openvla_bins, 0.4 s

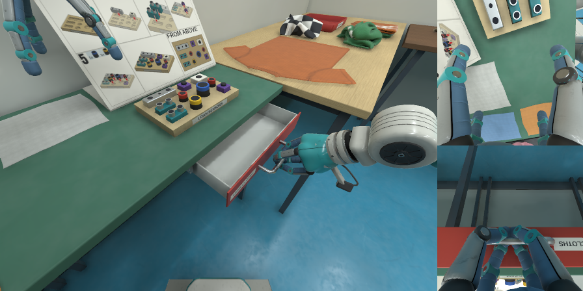R 152 36 417, -50 23 84, -87 -18 -47, 0, tips 0 -7 121, 4 0 123, 0 6 122, -4 0 123. L -232 -156 272, 1 69 72, 98 15 -16, 126, tips 0 73 123, 73 0 123, 0 -73 123, -73 0 123. Base. Head 0 46. Camera 1038, 0 -69 -72

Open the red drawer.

148 141 116 128 128 128 0 128 128 128 128 128 128 128 128 128 128 128 128 128 128 128 128 128 128 255 128 128 128 128 128 128 128 128 128 128 128 128 128 128 128 128 128
